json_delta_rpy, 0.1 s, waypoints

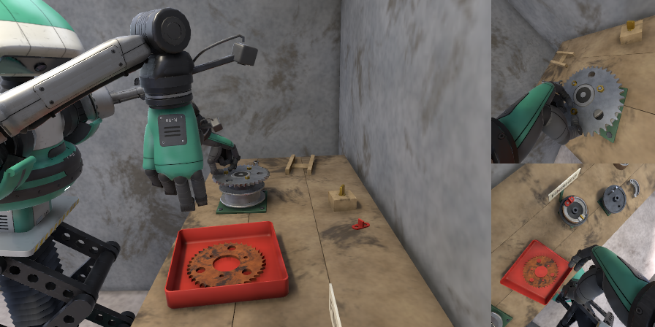R 449 -311 1059, 0 65 -76, -1 -76 -65, 39, tips 16 19 124, 24 74 125, 6 73 125, -10 40 66, -22 39 60. L 498 119 913, 0 -1 -100, -76 -65 0, 10, tips 17 -29 106, 17 -65 108, 7 -43 74, -10 -40 66, -21 -39 59. Base. Camera 496 -802 1249, 6 95 -32, 99 -9 -7

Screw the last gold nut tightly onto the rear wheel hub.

{"right": {"position": {"x": 0.1, "y": 0.0, "z": -0.2}, "rotation": {"roll": -0.1, "pitch": 0.0, "yaw": 0.9}, "thumb": {"thumb_x": -0.1, "thumb_y": -0.3, "thumb_z": 0.0}, "index": {"index_x": 0.0, "index_y": -0.1, "index_z": 0.0}, "middle": {"middle_x": 0.0, "middle_y": -0.1, "middle_z": 0.0}, "ring": {"ring_x": 0.0, "ring_y": -0.2, "ring_z": -0.6}, "little": {"little_x": 0.9, "little_y": 0.1, "little_z": -0.3}}, "left": {"position": {"x": -0.8, "y": -0.3, "z": 0.0}, "rotation": {"roll": 0.7, "pitch": 0.2, "yaw": 26.0}, "grip": 0.11, "thumb": {"thumb_x": 0.0, "thumb_y": 0.1, "thumb_z": 0.0}, "index": {"index_x": 0.6, "index_y": -0.3, "index_z": -0.8}, "middle": {"middle_x": 0.0, "middle_y": -0.1, "middle_z": 0.2}, "ring": {"ring_x": 0.0, "ring_y": -0.1, "ring_z": -0.2}, "little": {"little_x": -0.4, "little_y": 0.8, "little_z": 0.3}}, "base": {"forward": -0.4, "left": -0.2, "turn_left": 0.0}}
